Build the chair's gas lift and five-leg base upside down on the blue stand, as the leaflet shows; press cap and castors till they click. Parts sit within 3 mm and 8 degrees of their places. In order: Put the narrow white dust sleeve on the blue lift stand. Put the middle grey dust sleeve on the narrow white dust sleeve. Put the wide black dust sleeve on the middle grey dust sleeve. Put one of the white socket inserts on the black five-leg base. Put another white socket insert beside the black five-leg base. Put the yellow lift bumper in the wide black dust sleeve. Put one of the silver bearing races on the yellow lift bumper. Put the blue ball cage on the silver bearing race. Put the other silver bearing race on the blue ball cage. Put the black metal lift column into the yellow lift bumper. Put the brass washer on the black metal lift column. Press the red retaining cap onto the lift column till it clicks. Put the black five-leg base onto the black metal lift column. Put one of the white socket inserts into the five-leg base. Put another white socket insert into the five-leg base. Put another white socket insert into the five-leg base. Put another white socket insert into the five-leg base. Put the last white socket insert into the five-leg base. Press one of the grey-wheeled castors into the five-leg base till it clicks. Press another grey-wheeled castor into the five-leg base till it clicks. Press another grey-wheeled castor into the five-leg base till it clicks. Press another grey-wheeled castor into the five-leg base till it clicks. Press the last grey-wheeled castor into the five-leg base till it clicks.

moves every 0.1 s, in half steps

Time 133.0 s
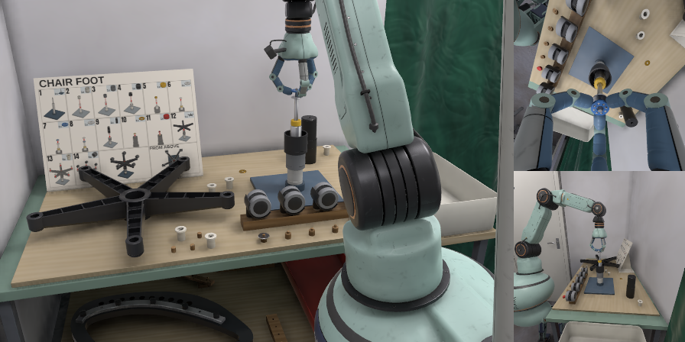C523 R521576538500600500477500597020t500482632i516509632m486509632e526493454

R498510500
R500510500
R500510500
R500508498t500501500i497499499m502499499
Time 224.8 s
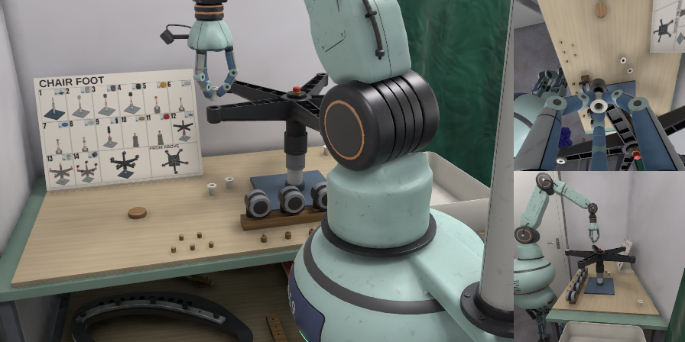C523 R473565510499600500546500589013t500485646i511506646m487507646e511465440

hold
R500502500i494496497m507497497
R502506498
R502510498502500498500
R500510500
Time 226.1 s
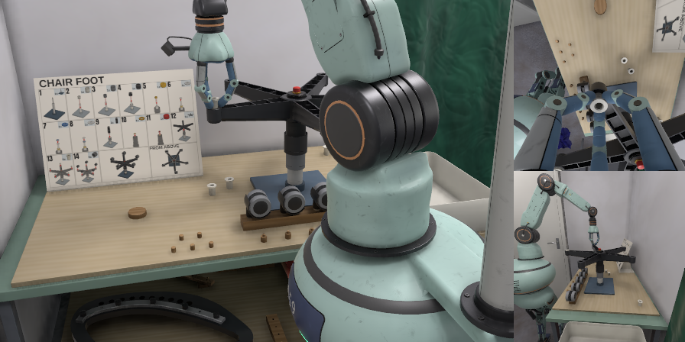C523 R473571510499600501546499589013t500485646i512506646m487508646e510466442

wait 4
R500498498
hold
hold
hold
Rt500503499i496499499m503498499
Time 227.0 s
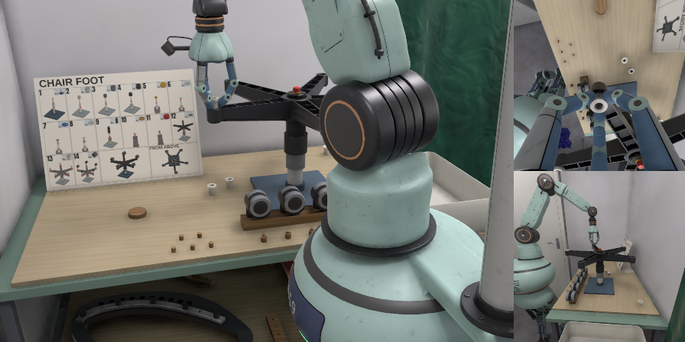C523 R473571510499600502546499589014t500485646i512506646m487508646e510466441

Rt500501500i499500500m501499500
Rt500499500i501500500m499500500
Rt500496500i503501500m497501500
Rt500495500i505502500m496502500
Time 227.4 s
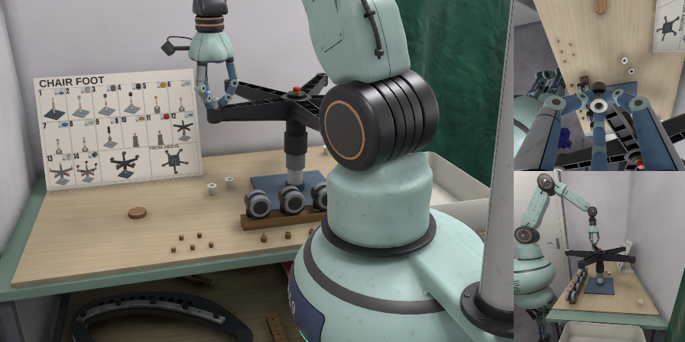C523 R473571510499600502546499589018t500482646i514507647m485509646e510466441

Rt500492500i508505500m493504500
Rt500494500m495503500
hold
hold
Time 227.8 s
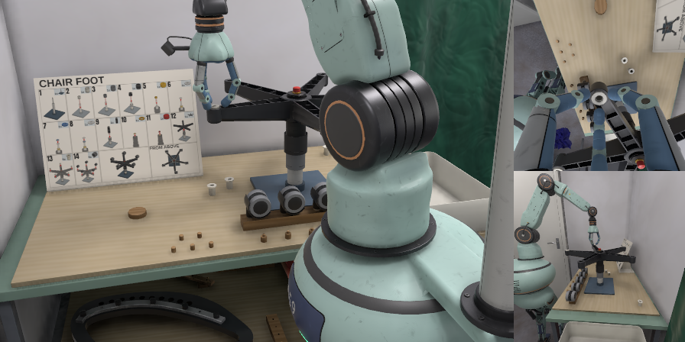C523 R473571510499600502546499589032t500476646i521512647m479512646e510466441

hold
R500496500
R500482502
R497468506500500498500t500498500i502501500m498501500
R486480520499500494500
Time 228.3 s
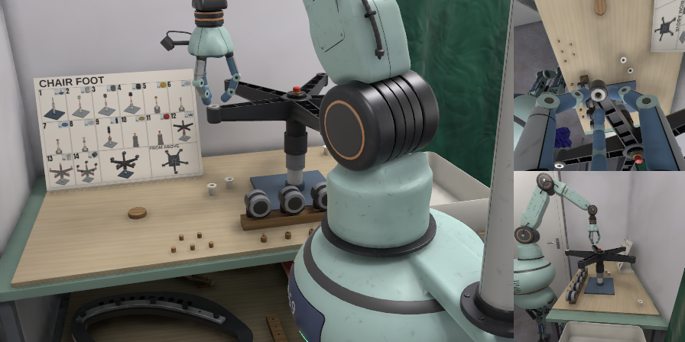C523 R473567510500600502545499589033t500475646i521512647m479512646e511465441

R473502536500500490500
R467528547501498486500
R466550551501498482500
R473574546502498480500
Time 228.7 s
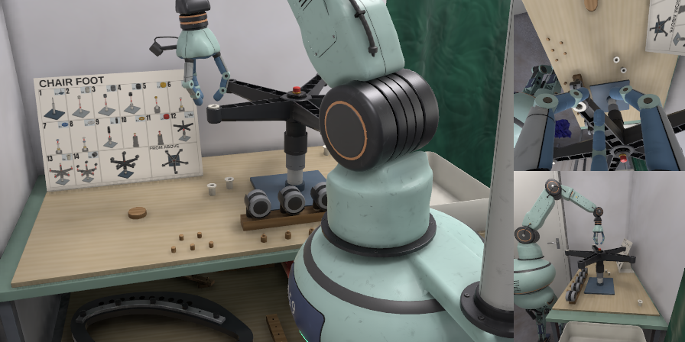C523 R467572519511599502544494589036t500474646i523513647m477513646e503474451

R481590539502498480500
R486596534502498480500
R486600530502498480500
R489600528502498480500
